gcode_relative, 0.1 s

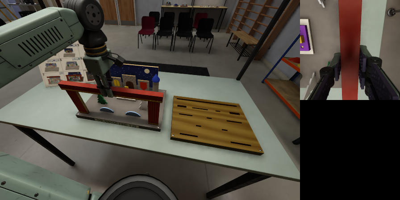R 626 56 179, 0 0 -100, -91 41 0, 25. Base. Camera 236 -19 467, 71 -17 -69, -23 -97 0

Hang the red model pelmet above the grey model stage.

G91 G1 X0.0 Y0.0 Z0.5 A0.0 B0.0 C0.0 S39.6
